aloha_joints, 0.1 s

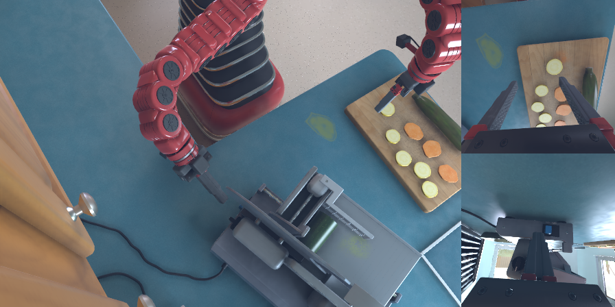R joints 12 26 31 5 66 -32 -78, 652 -557 66, 77 24 -59, -30 96 0, 0. L joints -20 36 -1 1 1 -38 22, 680 -51 126, 0 0 -100, 0 100 0, 80. Torso joints 637. Camera 820 -786 1039, -24 29 -93, 55 82 12
[-0.344, 0.633, -0.016, 0.024, 0.011, -0.664, 0.376, 1.00, 0.202, 0.445, 0.543, 0.087, 1.160, -0.558, -1.354, 0.00, 0.637]

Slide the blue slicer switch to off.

[-0.324, 0.639, -0.028, 0.013, 0.020, -0.656, 0.385, 1.00, 0.230, 0.439, 0.484, 0.081, 1.145, -0.523, -1.359, 0.00, 0.638]
